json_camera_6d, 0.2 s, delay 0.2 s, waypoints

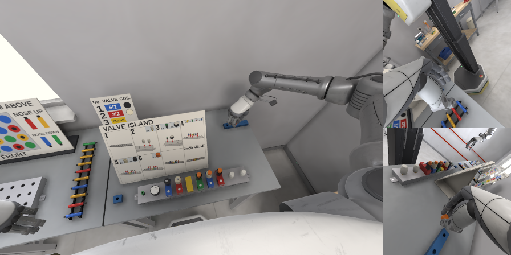R 224 -23 804, 0 56 83, -88 39 -27, 9, tips 16 36 134, 26 61 135, 7 63 136, -11 45 62. L -493 288 470, 0 58 81, -98 -15 11, 45, tips 14 -20 134, 26 -81 136, 6 -81 135, -11 -44 71. Base. Head -11 54. Camera 752, 0 -58 -81
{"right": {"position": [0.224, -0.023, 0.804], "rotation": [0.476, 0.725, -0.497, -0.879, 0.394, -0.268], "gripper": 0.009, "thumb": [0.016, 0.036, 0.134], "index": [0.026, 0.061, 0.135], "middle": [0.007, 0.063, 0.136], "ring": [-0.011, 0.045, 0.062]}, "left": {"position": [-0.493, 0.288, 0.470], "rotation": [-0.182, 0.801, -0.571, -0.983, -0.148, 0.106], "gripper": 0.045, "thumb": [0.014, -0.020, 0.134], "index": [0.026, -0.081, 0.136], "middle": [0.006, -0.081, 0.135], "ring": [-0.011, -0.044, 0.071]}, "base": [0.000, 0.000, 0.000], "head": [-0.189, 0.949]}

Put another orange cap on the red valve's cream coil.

{"right": {"position": [0.192, 0.047, 0.727], "rotation": [0.792, 0.501, -0.348, -0.610, 0.644, -0.462], "gripper": 0.000, "thumb": [0.017, 0.049, 0.130], "index": [0.025, 0.055, 0.134], "middle": [0.007, 0.056, 0.133], "ring": [-0.011, 0.046, 0.060]}, "left": {"position": [-0.494, 0.288, 0.470], "rotation": [-0.182, 0.800, -0.571, -0.983, -0.148, 0.106], "gripper": 0.046, "thumb": [0.013, -0.020, 0.134], "index": [0.026, -0.082, 0.136], "middle": [0.006, -0.082, 0.135], "ring": [-0.011, -0.044, 0.071]}, "base": [0.000, 0.000, 0.000], "head": [-0.188, 0.948]}
